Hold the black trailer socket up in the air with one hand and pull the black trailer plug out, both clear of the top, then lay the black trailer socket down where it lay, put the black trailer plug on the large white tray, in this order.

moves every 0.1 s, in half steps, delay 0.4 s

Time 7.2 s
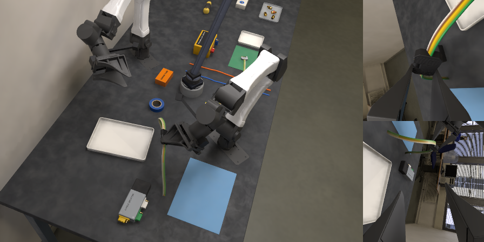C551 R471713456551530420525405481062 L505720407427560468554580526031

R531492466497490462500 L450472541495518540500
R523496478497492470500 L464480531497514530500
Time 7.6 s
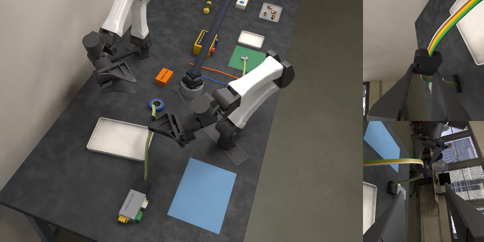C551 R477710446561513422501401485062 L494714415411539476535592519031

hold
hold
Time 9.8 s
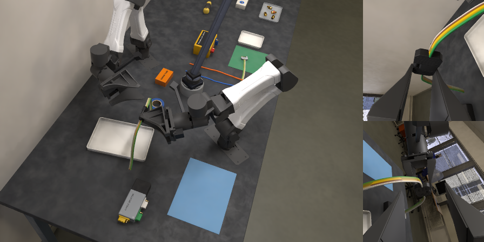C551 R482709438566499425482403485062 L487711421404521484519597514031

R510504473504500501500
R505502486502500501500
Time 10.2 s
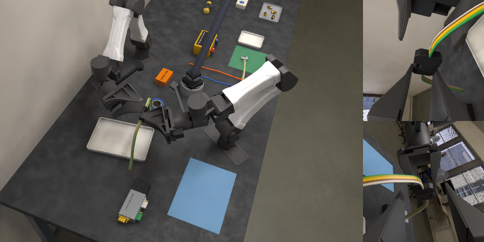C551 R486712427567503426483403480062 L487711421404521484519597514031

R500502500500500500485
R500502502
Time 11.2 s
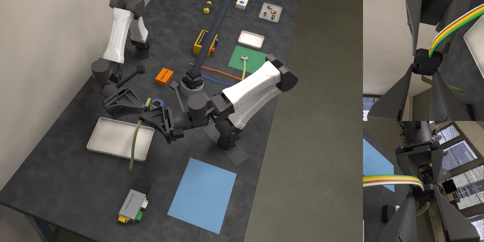C551 R486712425567504426483404479031 L487711422404521484519597514031

R555476583488444501500 L510524399493442489500
R561474600488434501500 L516528381490432486500
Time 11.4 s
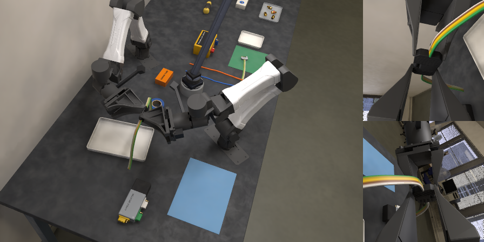C551 R487712425567504426483404479031 L487711421404521484519597514031

R567474615486424501500 L523528365488424484500
R570474625486416503500 L528532353486416483500
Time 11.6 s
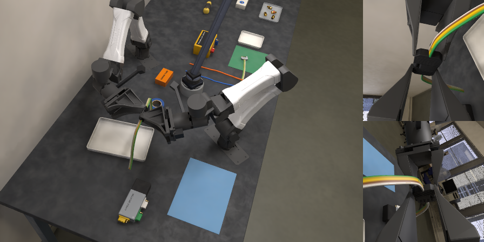C551 R487712425568504427483404479031 L487712421404521483519597514031

R569474631484412504500 L532532350486414483500
R529490575 L525518424491454490500
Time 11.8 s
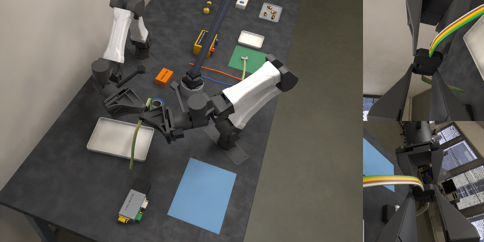C551 R488711426569503427483403481031 L487712420404522482519597515031

hold
hold
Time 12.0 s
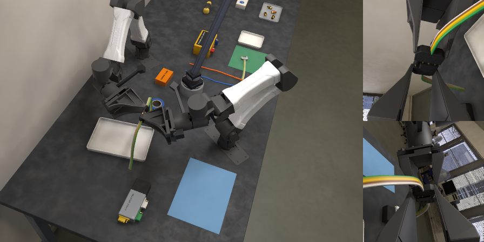C551 R491710430575502434485403480031 L487713414407524471520597516031

hold
hold
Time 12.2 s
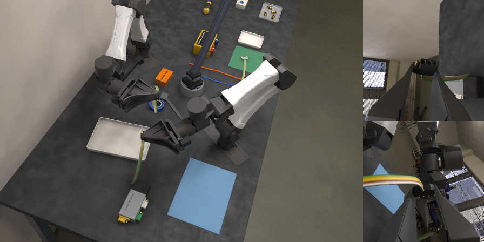C551 R496708440589500455491402482031 L490715402418525449520597516031

hold
hold
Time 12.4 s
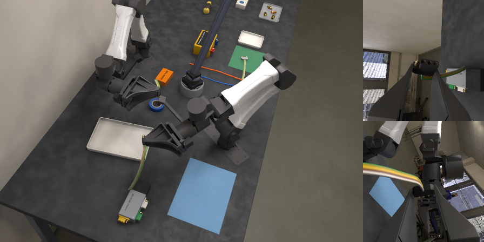C551 R497707443591500458492402483031 L491716400420526445520597516031

hold
hold
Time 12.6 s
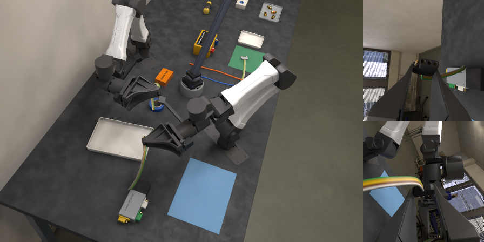C551 R497707443591500459492402483031 L491716400421526445520597516031

hold
hold
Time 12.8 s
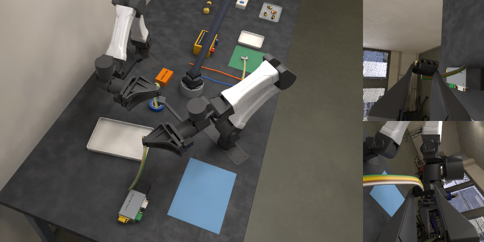C551 R497707443591500459492402483031 L491716400421526445520597516031

hold
hold
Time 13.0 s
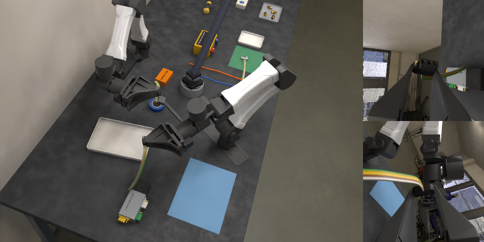C551 R497707443591500459492402483031 L491716400421526445520597516031

hold
hold
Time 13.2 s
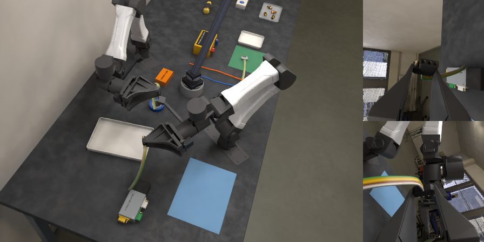C551 R497707443591500459492402483031 L491716400421526445520597516031

hold
hold
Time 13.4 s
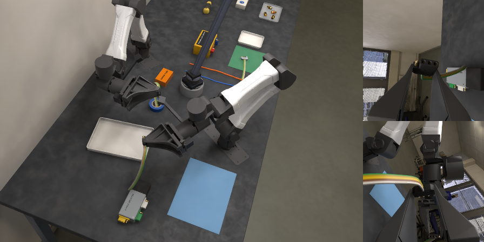C551 R497707443591500459492402483031 L491716400421526445520597516031

hold
hold
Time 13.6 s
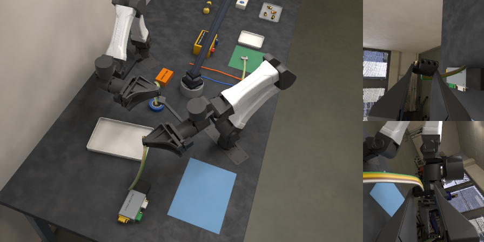C551 R497707443591500459492402483031 L491716400421526445520597516031

hold
hold
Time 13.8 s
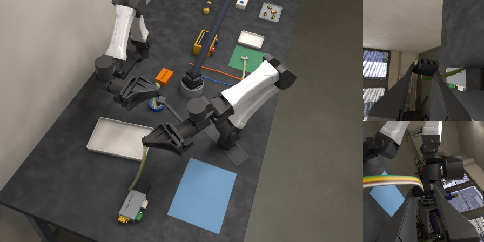C551 R497707443591500459492402483031 L491716400421526445520597516031

hold
hold
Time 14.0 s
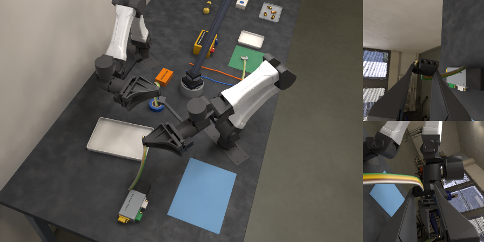C551 R497707443591500459492402483031 L491716400421526445520597516031

hold
hold
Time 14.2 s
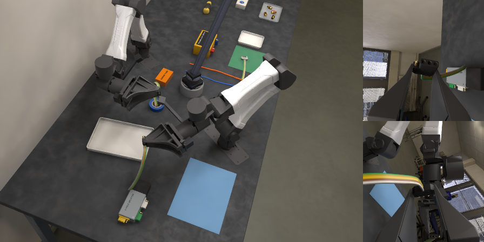C551 R497707443591500459492402483031 L491716400421526445520597516031

hold
R498510499497494513500 L531496482505496486500
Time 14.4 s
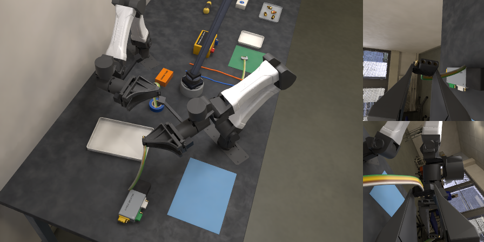C551 R497707443591500459492402483031 L491716400421526445520597516031

R493520496492490525500 L561486465508492475500
R489524497489490530500 L583478453511490469500
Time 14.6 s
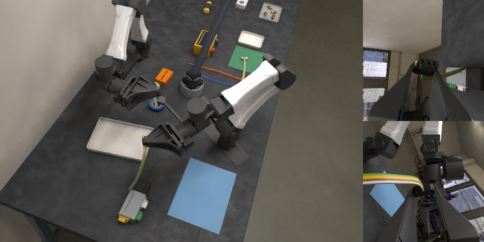C551 R497707443591500459492402483031 L491716400421526445520597516031

R487524499487490530500 L593476451512488466500
R484520500487490530500 L597478450512488464500
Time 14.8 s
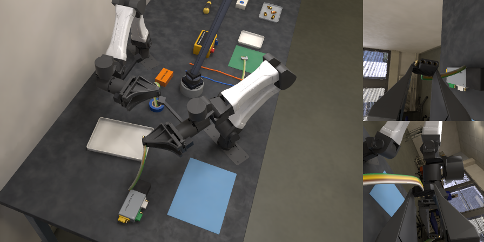C551 R497708443591500459493402483031 L491716400421527445521596517031

R483516498485488530500 L595480452512490464500
R481516496485488530500 L591484453514490464500
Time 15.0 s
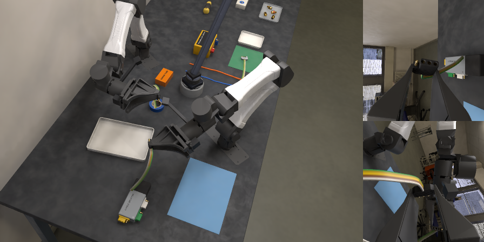C551 R496710442592508462503401486031 L498715396426535443529594520031

R480518495485490532500 L590488454514488464500
R478518495487490532500 L584494455514488464500
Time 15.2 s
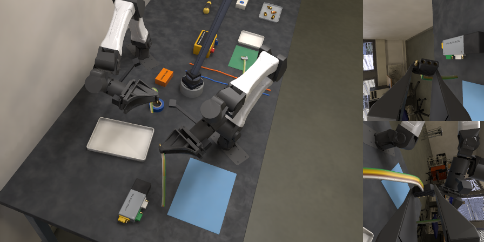C551 R495713441592516464513401491031 L507712391433546442539589525031

R478520493487492530500 L576498459513488462500
R480520493485492530500 L572504464513488462500
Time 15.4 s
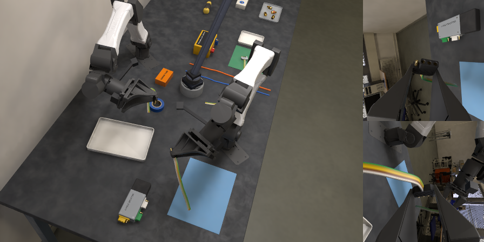C551 R493714441591523467523403496031 L516711386441556442548582530031

R480518493482492529500 L568508467513488462500
R479518491480494528500 L561516473515488461500
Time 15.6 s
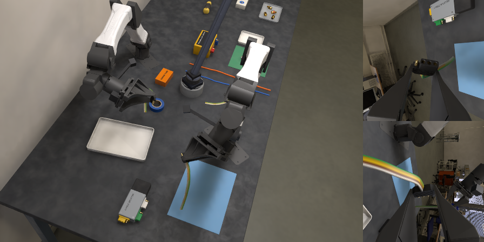C551 R491716441590531468534406502031 L524710382451565442556575536031

R484516492478494528500 L554520475515488461500
R481520490478496528500 L546524478513488460500
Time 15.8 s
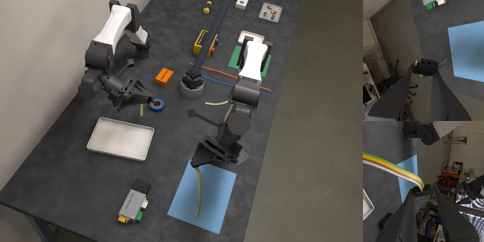C551 R489718440587539470543410507031 L531710378462573443563565542031

R481524490478494530500 L539528482513488460500
R479526489481492531500 L532534486513490460500
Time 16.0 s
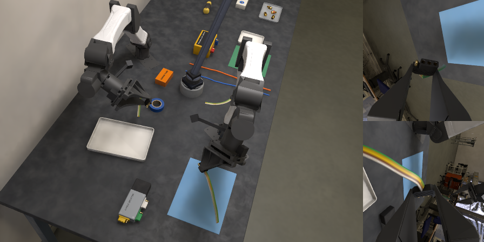C551 R487720440584545470551415514031 L537711375473580446569555547031

R478524487483492533500 L528540489513488462500
R477526483488492534500 L523548492513488462500
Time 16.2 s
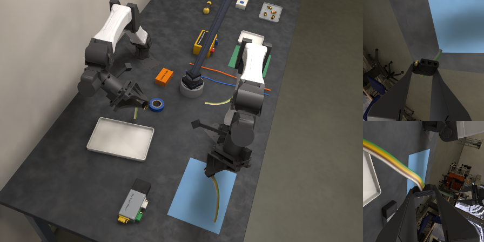C551 R486721439580550468558421521031 L542713373486585449573543552031

R477528483492490535500 L517554496511488462500
R479530482492490535500 L511566502510490467500
